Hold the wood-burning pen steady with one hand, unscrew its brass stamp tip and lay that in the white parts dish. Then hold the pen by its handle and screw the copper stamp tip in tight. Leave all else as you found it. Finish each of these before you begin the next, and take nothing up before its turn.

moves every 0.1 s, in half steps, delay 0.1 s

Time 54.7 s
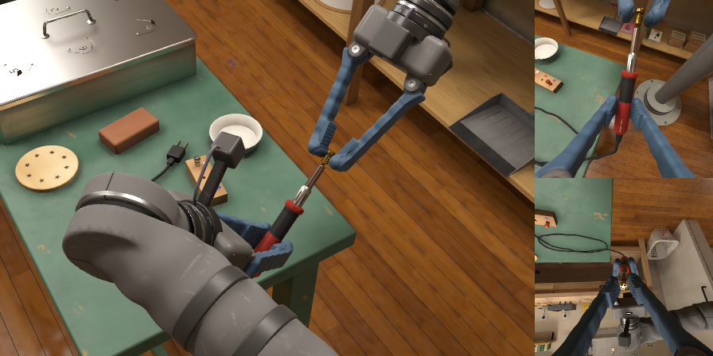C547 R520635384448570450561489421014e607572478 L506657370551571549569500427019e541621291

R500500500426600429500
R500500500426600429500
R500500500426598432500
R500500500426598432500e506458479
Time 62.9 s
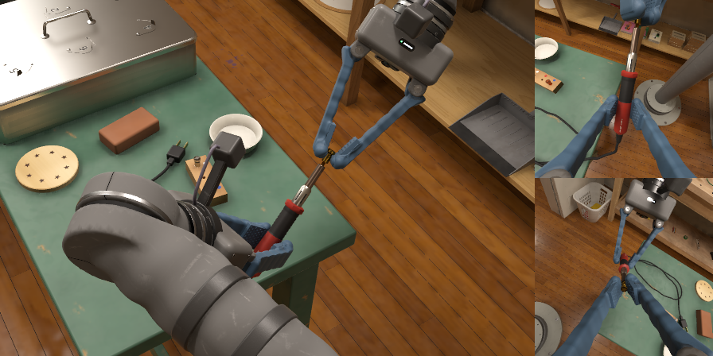C547 R520635384448570451415462536006e609551466 L506657370551571549569500427019e541621291

R500500500552430550500
R500500500568408565500
R499500501574402568500
R499500501572402570500
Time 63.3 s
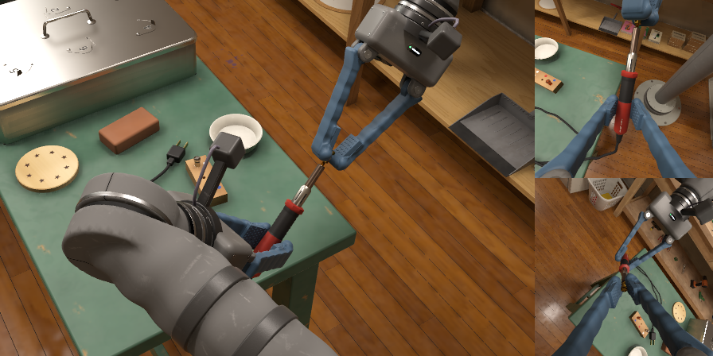C547 R520635384448570451426434485006e608559472 L506657370552570549569500428019e541621291

R500500500572400570500e495548531
R500500500572400570500
R500500500575400570500
R500500500575400570500
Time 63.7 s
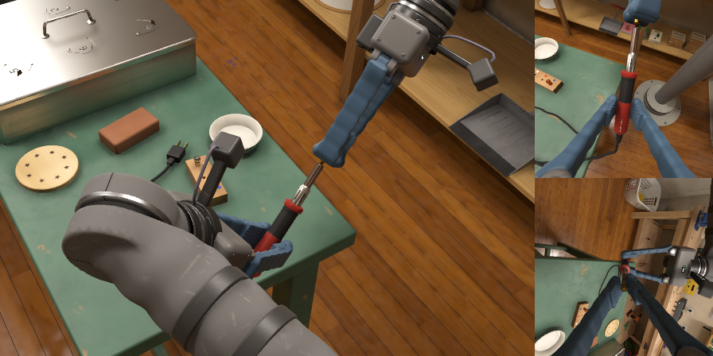C547 R520635384448569450478433429006e608565476 L506657370552570549569500428019e541621291

R500500500575400570500
R500500500574402571500e498528513
R500500500574402571500
R501500499574400571500
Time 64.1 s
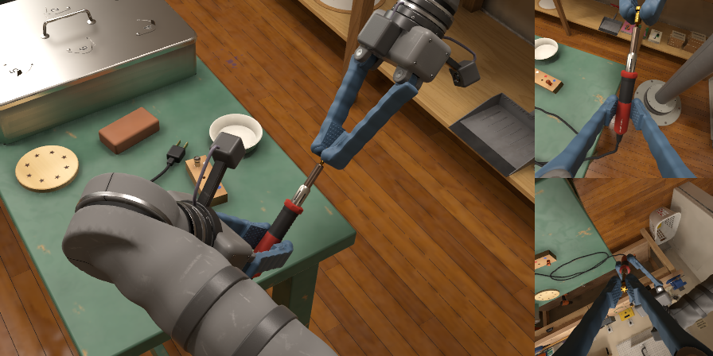C547 R520635384448570451550478416006e607572479 L506657370552570549569500427019e541621291

R501500499575400570500
R500500500575402570500
R501498499574402571500
R501500499574400571500e500518506
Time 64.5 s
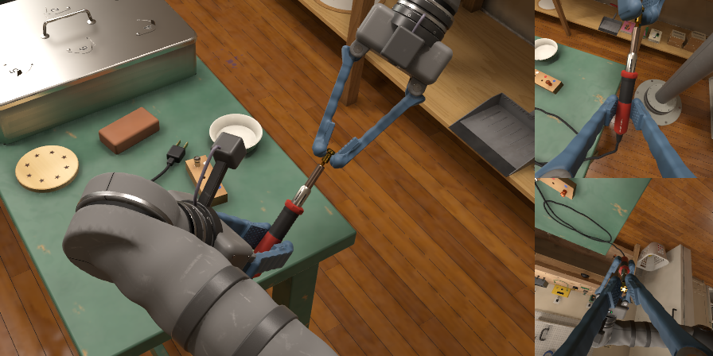C547 R520635384448570451585546475006e606578481 L506657370552571549568501427019e541621291

R501500499575400570500
R501500499575400570500
R501500499575400570500
R500500500574400571500
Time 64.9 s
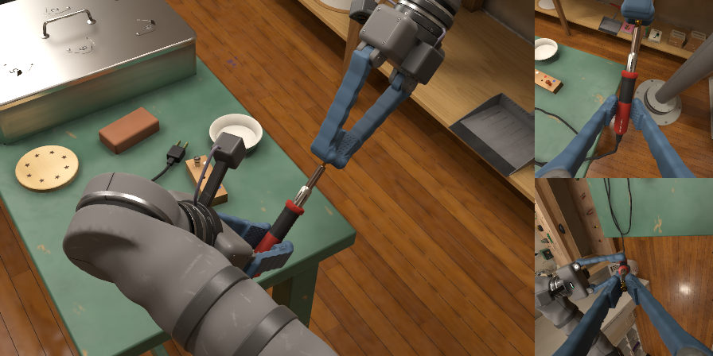C547 R520635384448570451549572549006e606582482 L506657370552571549568501427019e541621291

R501500499572400570500
R501500499572402570500e500516503
R501500499575402570500e500512503
R501500501575400570500e500512503
